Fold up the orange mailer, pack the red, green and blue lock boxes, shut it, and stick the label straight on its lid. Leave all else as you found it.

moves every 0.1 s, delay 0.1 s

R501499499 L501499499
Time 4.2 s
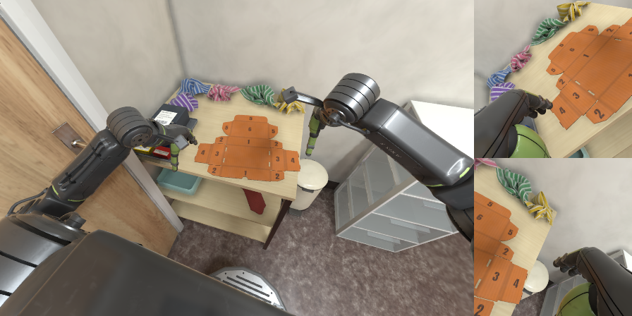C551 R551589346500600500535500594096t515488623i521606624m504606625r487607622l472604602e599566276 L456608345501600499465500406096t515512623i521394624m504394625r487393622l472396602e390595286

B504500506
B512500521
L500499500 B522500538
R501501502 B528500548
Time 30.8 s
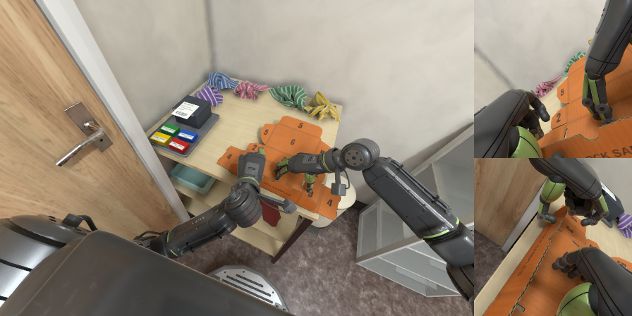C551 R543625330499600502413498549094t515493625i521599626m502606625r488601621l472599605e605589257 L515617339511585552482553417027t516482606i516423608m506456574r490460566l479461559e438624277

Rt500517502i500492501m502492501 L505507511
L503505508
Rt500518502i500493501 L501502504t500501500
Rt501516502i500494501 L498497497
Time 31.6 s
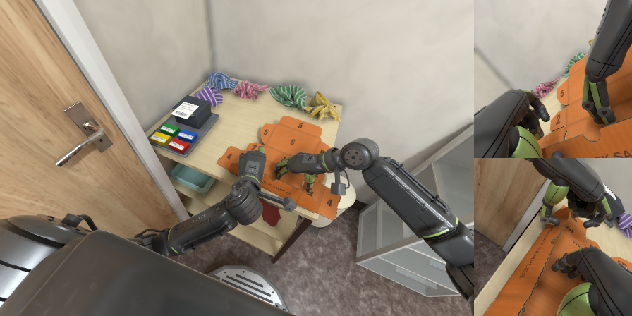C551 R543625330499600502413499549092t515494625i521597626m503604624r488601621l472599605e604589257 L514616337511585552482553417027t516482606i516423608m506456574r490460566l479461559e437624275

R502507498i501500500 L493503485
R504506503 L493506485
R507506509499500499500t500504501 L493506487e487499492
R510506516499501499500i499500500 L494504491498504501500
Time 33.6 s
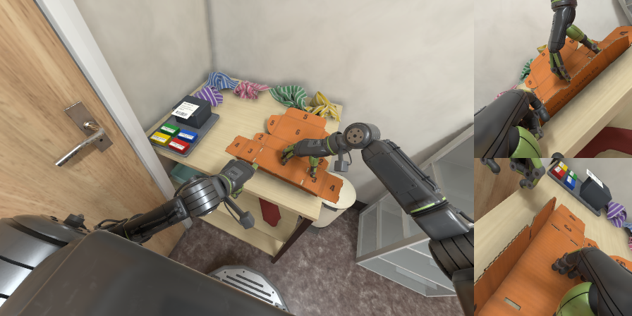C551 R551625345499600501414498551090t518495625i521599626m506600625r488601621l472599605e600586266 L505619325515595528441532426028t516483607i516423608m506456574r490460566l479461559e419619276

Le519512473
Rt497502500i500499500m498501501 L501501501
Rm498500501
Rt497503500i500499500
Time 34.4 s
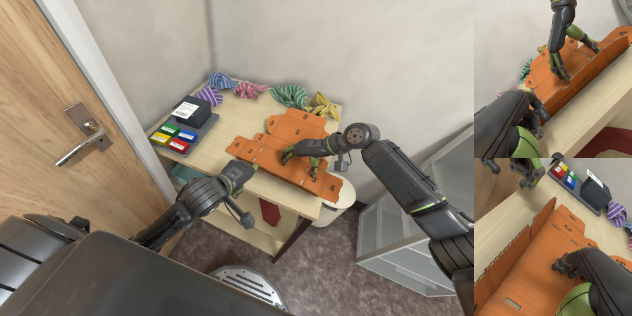C551 R551625345499600501414499551090t518494625i521599626m505600625r488601621l472599605e600586266 L505619325515595528440531426028t516483607i516423608m506456574r490460566l479461559e423622270

L495499498494513504500
Rm499501501 L494499497493515505500
L495500497492516505500
L495500497492516505500
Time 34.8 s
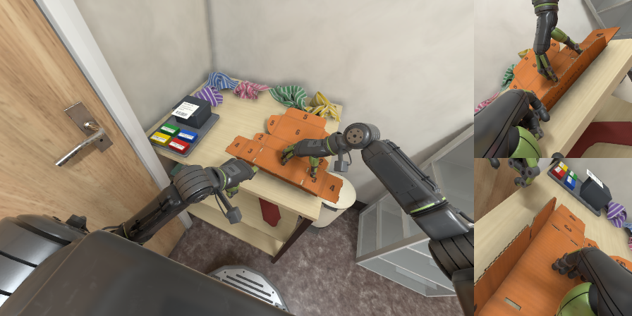C551 R551625345499600501414498551091t518494625i521600626m505600625r488601621l472599605e600586266 L502620323513598515423519439028t516483607i516423608m506456574r490460566l479461559e417617280

L495500497493515505500e492490519
L496500498494512504500
L498500499495508503500
L499500500498504501500
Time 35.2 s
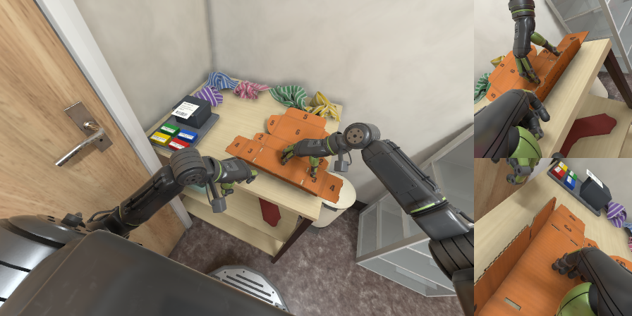C551 R551625345499600501414498551091t518494625i521600626m506600625r488601621l472599605e600586266 L500620321508600505412509453028t516483607i516423608m506456574r490460566l479461559e414613287

hold
Rt497500500
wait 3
L502500501
hold
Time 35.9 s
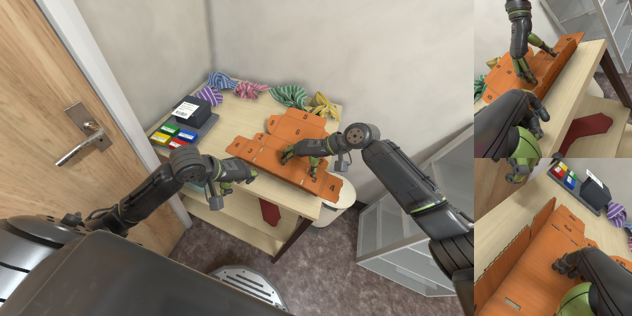C551 R551625345499600501414498551091t518494625i521600626m506600625r488601621l472599605e600586266 L500620321508600505412510454028t516483607i516423608m506456574r490460566l479461559e414613286

hold
hold
L501500500t506497502i500496502m500500502
Lt529483504i500480507m499499518r500502506l500500502
Lt547463496i502457503m498467547r498490535l499500516
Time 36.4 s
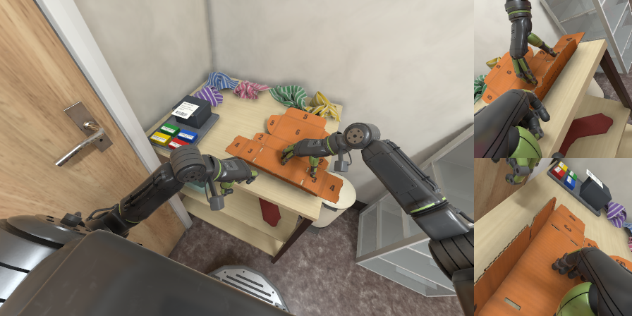C551 R551625345499600501414498551091t518494625i521600626m506600625r488601621l472599605e600586266 L500620321508600505412510454028t520481608i516420609m506457576r490460567l479461559e414613286

Lt546446481i507449493m498413540r494447553l491475541
Lt521439468i508462486m499397505r493403528l481431533
Lt493448469i508479487m500427478r495409493l480420505
Lt485468480i505490491m501471480l487446485
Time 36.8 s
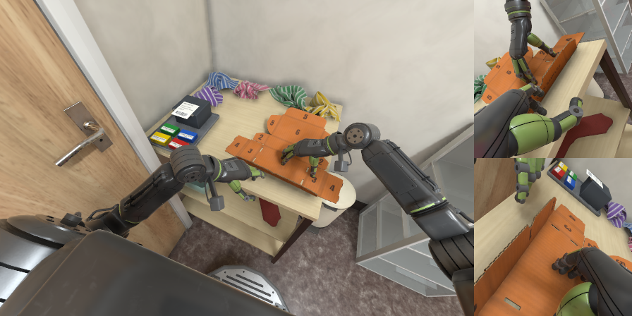C551 R551625345499600501414498551091t518494625i521600626m506600625r488601621l472599605e600586266 L500620321508600505412510454040t572419587i523364604m504363615r483386619l465414605e414613286

Lt491487491i503495495m500492492l498480486
Lt493495498r500495495l502494494
L498508503499501501500m500499499
L494521506499503501500t496499501
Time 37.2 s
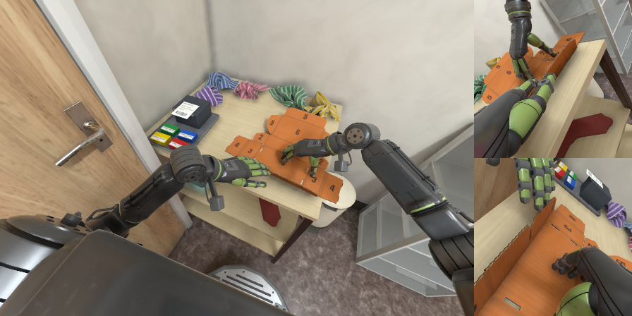C551 R551625345499600501414498551091t518494625i521600626m506600625r488601621l472599605e600586266 L500620321508600505411510455029t558396573i527357597m504347602r483356598l460378586e413613286

L497520510501504498500t499500501
L504510515502502496500
L510507519501500496500r499503504
L512509520502499495500m497503504
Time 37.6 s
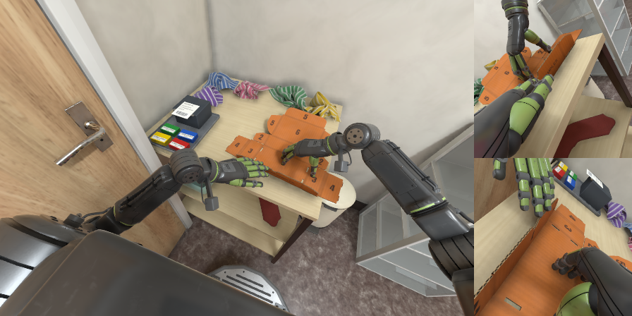C551 R551625345499600501414498551090t517494625i521600626m505600625r488601621l472599605e600586266 L501625326514599507410516459030t556396574i527357597m506344599r483352593l460377585e411613284

L511512518502499495500m497504505r498505506
L509513516501499495500
L509511516500499497500m497504504r499506507
L510507519r499506507
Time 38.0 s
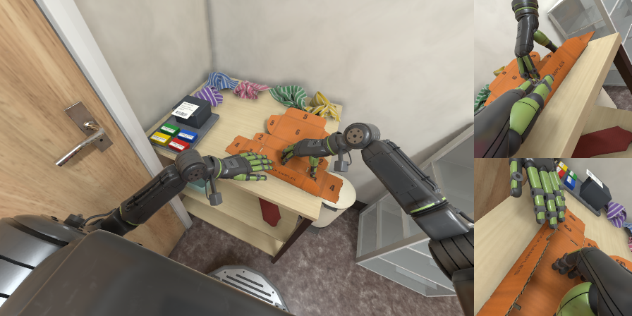C551 R551625345499600501414498551090t517495625i521600626m505600625r488601621l472599605e600586266 L506629333524596512412527460029t556396574i527357597m505346601r483352594l460377585e412614282

L510504518499499501500m497503503r499507508
L508503515m496502502
L505506510m496500500
L503512506m495498499
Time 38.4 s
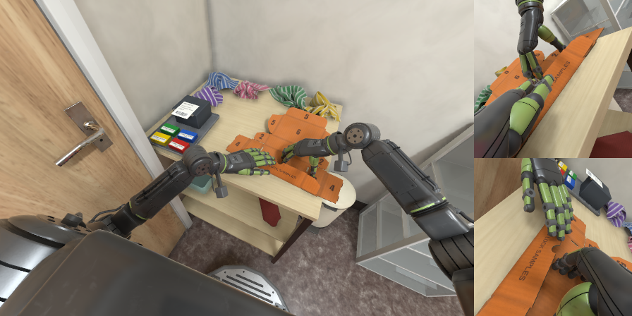C551 R551625346499600501414498551090t517495625i521600626m503600625r488601621l472599605e600586266 L509630338525596512412528461027t556396574i527357597m507350605r483357600l460377585e416615286

L501513504m494498498r498502501
Rt498501500m501499501 L501509502r499503503
Rt499503500i500499500m501498501 Lm494501501
Lm494501501
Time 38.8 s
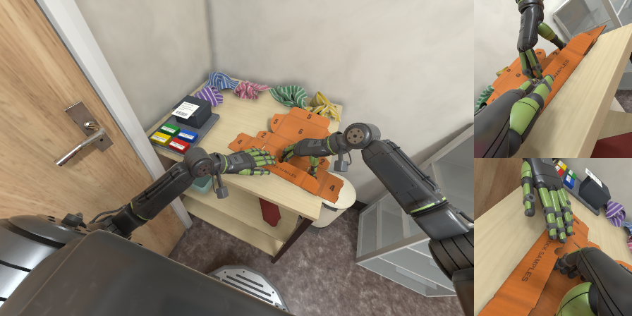C551 R551625346499600501414498551092t516494625i521600626m503602625r488601621l472599605e600586266 L510632339527595513413530461029t556396574i527357597m505347603r482355597l460377585e416615285

Lm494500500r500504505
Rt499502501m501498501 L501507503m495500500
Rt499501501 L501509503
Ri500501500 L501509502m494501500
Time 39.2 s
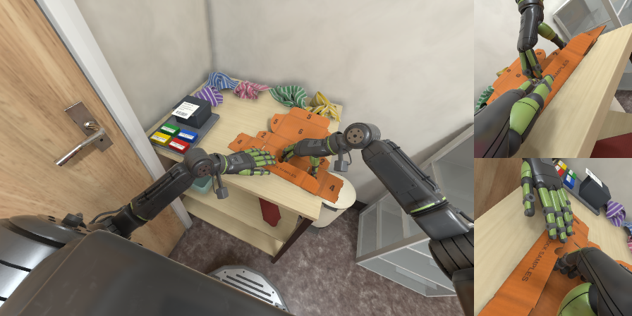C551 R551625346499600501414499551091t516494625i521599626m503602625r488601621l472599605e600586266 L510632339527595514413530461029t556396574i527357597m505346601r482354596l460377585e416615284

L501509502m494501500
Rt499503500i500499500
Rt499505501i500497501m501497501 Lm495501500
Rt499506501 Lm495502501r501505506
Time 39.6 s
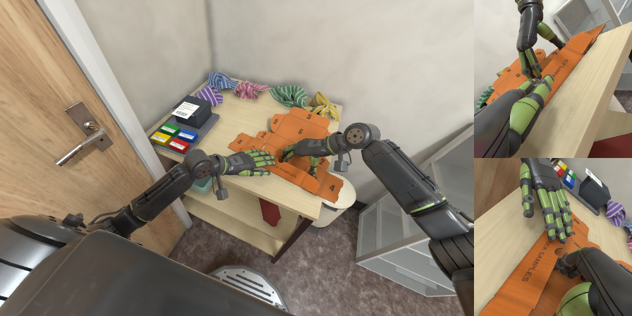C551 R551625346499600501414499551091t516494625i521599626m503602625r488601621l472599605e600586266 L510633339528595514413531461029t556396574i527357597m504345601r482354596l460377585e415615284

Rt499505501i500499500m501497501 Lm495502499
Rt499503501 Lr501507507
R501507498 L501508503m495500498
R500499499m501498501 L501509502m495502499
